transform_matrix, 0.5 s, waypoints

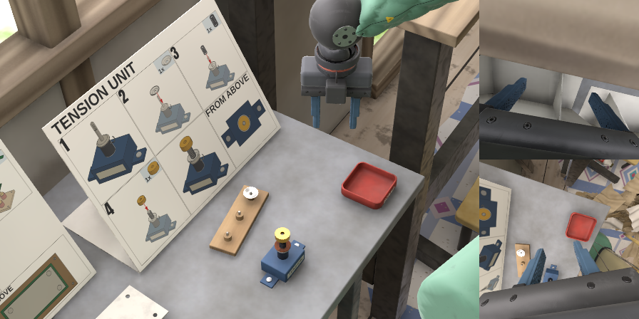R 505 -351 164, 0 -1 -100, -87 -50 1, 50. L 913 138 196, 0 0 -100, 0 -100 0, 110. Camera 35 500 1096, 43 -54 -73, -81 -58 -5
right matrix: 0.497 -0.868 -0.003 0.505 -0.868 -0.497 -0.009 -0.351 0.006 0.007 -1.000 0.164; gripper: 0.050
left matrix: 1.000 0.001 -0.002 0.913 0.001 -1.000 0.002 0.138 -0.002 -0.002 -1.000 0.196; gripper: 0.110

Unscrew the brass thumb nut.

right matrix: -0.249 -0.969 -0.003 0.492 -0.969 0.249 0.000 -0.226 0.000 0.002 -1.000 0.147
left matrix: 1.000 0.001 -0.001 0.913 0.001 -1.000 0.001 0.139 -0.001 -0.001 -1.000 0.196
